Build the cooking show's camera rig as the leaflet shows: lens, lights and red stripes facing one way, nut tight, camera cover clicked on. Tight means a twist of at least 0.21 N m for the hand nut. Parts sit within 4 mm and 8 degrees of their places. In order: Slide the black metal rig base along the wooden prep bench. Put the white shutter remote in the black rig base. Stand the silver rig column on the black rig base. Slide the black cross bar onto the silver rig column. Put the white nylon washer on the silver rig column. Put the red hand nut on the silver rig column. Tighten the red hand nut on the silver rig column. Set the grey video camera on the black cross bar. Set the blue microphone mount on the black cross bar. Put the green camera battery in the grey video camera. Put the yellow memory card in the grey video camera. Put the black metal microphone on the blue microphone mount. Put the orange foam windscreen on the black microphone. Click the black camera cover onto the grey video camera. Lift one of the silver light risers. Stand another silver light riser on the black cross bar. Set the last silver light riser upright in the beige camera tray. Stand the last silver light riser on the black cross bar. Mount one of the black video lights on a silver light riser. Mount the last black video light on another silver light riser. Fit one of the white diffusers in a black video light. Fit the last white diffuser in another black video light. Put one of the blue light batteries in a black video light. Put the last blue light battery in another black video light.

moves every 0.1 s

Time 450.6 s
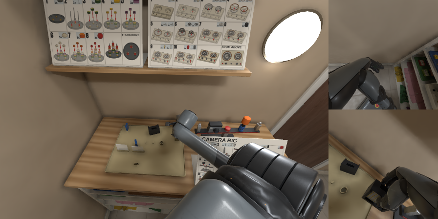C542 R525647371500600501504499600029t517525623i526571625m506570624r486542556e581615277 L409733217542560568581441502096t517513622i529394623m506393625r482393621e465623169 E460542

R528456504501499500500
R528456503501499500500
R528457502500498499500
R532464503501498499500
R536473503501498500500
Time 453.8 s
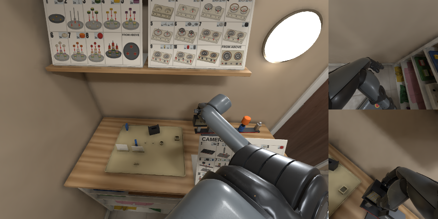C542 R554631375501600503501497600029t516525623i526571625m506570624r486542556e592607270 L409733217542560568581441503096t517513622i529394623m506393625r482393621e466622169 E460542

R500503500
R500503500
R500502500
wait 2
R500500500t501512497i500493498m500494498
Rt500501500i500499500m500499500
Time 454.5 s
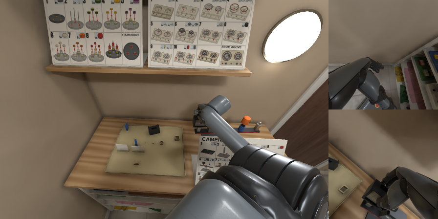C542 R555632375501600503501497600030t516525623i526571625m506570624r486542556e592607270 L409733217542560568581441503096t517513622i529394623m506393625r482393621e466623169 E460542

Rt500499500i500501500m500501500
Rt500499500i500502500m500502500
Rt500499500i500502500m500502500
Rt500498500i500503500m500502500
Rt500491500i501507500m500507500r500499503
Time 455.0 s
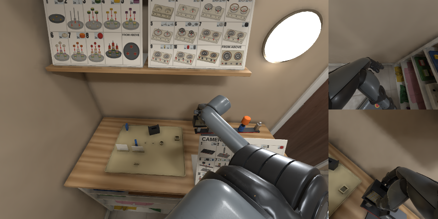C542 R555632375501600503501497600035t516522624i526574625m506573625r486542556e592607270 L409733217542560568581441503096t517513622i529394623m506393625r482393621e466623169 E460542

Rt500492500m500506500r500499505
Rt500495500i500503500m500504500r500500506
Rr500499506
R500496500r500499505
R500488500r500499504
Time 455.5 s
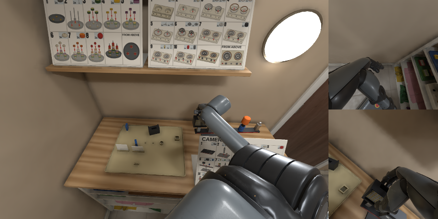C542 R555632375501600503501497600047t516515624i526579625m506579625r487541564e592607270 L409733217542560568581441503096t517513622i529394623m506393625r482393621e466623169 E460542

R498479500
R495471499500498499500
R489473499500493499500
R479488498499487498500
R472502497499483497500t501495500i500505500m500504500
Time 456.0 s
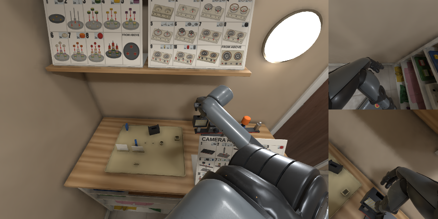C542 R549620374503600503491497600047t516515624i526579625m506579625r487540567e594604275 L409733217542560568581441503096t517513622i529394623m506393625r482393621e466623169 E460542

R469508497500482498500t501489500i501510500m500510500
R469512498501481498500t500484500i501515500m500515500e503495508
R470515498501481498500t500482500i502516500m500517500
R471517497501482498500t500485499i501512500m500515499
R471518498501482498500
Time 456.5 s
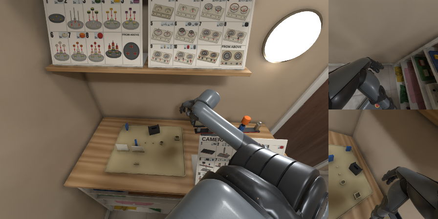C542 R533627373507600505457498590088t517494624i528598625m506598625r487540567e594602280 L409733217542560568581441503096t517513622i529394623m506393625r482393621e466622169 E460542

R471519500501481498500i500503500m500505500
R472520501501481499500i500503500
R473520502501481499500
R473519503502482499500
R474519505502482499500
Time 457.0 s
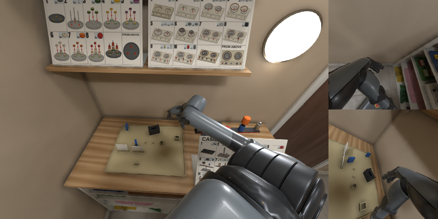C542 R517638374508599510428499569096t517491623i529603625m506604625r487540567e592601288 L409733217542560568581441503096t517513622i529394623m506393625r482393621e466622169 E460542

R474519506502481499500
R475519508502481499500
R476519509502482499500
R477519511502482499500
R478519512502481499500
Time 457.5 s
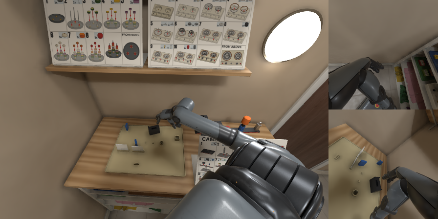C542 R504649379507598516408500539096t517491623i529603625m506604625r487540567e587600301 L409733217542560568581441503096t517513622i529394623m506393625r482393621e466622169 E460542

R478519514503481500500
R478519515503482500500
R479519516502482500500
R480519517502481500500
R481519518503482500500
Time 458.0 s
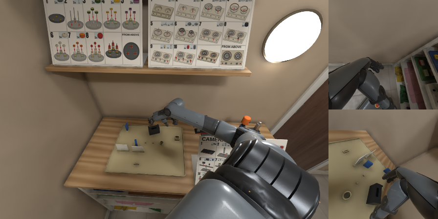C542 R492659388501598522400500504096t517491623i529603625m506604625r487540567e574599314 L409733217542560568581441503096t517513622i529394623m506393625r482393621e466622169 E460542

R482518518503482500500
R484516516503484500500
R487514514502486500500
R491510511502489501500
R494506506502494501500
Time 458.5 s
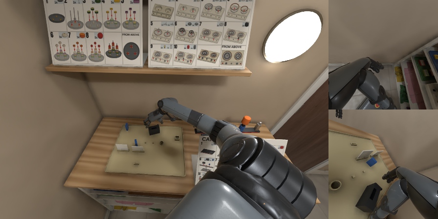C542 R485667396494597525402500478096t517491623i529603625m506604625r487540567e558600323 L409733217542560568581441503096t517513622i529394623m506393625r482393621e466622169 E460542

R497503503501497500500
R499501502
R500501501500499500500
hold
hold
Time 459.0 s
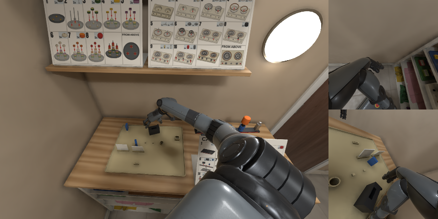C542 R483669398493596525404500473096t517491623i529603625m506604625r487540567e555599324 L409733217542560568581441503096t517513622i529394623m506393625r482393621e466622169 E460542

hold
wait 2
R500505500
R500512500500500499500
R500519500
R500522500
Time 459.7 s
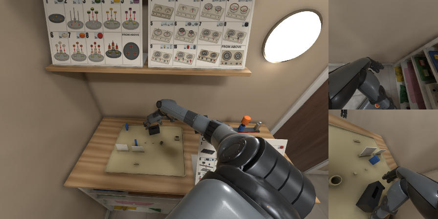C542 R483674398494597525404501473096t517491623i529603625m506604625r487540567e553601324 L409733217542560568581441503096t517513622i529394623m506393625r482393621e466622169 E460542

R499520499
R500514499
R501508499
hold
R500500500
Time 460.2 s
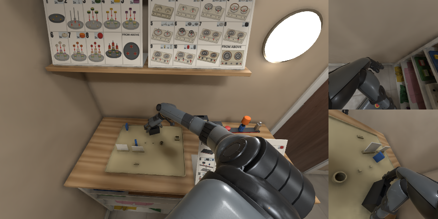C542 R483681398494597525404501473096t517491623i529603625m506604625r487540567e549602323 L409733217542560568581441503096t517513622i529394623m506393625r482393621e466622169 E460542

Rt500506501i500497500m500498500
Rt500508501i500495500m500496500
Rm500496500
Rt500504500i500496500m500496500
Rt500503500i500495500m500496500
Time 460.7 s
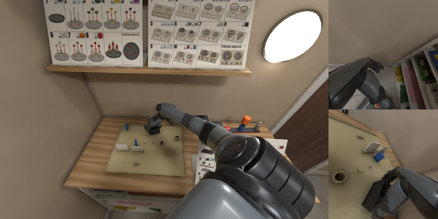C542 R483681398494597525404501473082t517499624i528597625m506599625r487540567e549602323 L409733217542560568581441503096t517513622i529394623m506393625r482393621e466622169 E460542

Rt500503500i500495500m500496500
Rt500504500i500496500m500495500
Rt500499500i500501500m500495500
Rm500495500
Rt500505501i500497501m500499500
Rt500516501i499491501m500496500r500500498
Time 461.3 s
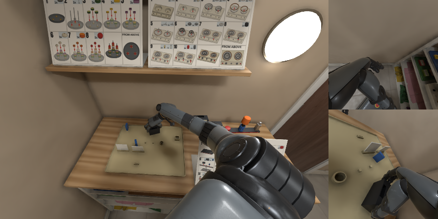C542 R483681398494597525404501473079t517499624i528595625m506593625r487540567e549602323 L409733217542560568581441503096t517513622i529394623m506393625r482393621e466622169 E460542

Rt501526500i499487501m500492500r500500497
Rt501526499i499487500m500489499
Rr500500497
Rr500500497
R500498500t502524499m500489499
